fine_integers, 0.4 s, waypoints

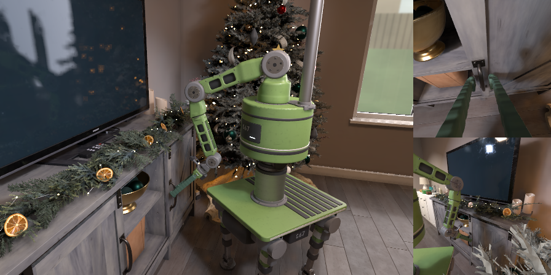R 421 -378 3, 50 -50 -71, -71 -71 0, 44. Camera 1037 1026 838, -48 -82 -31, -87 50 2
42067,-37780,349,24569,-10196,10168,4393

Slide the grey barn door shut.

41389,-37074,1350,24570,-10191,10166,6191
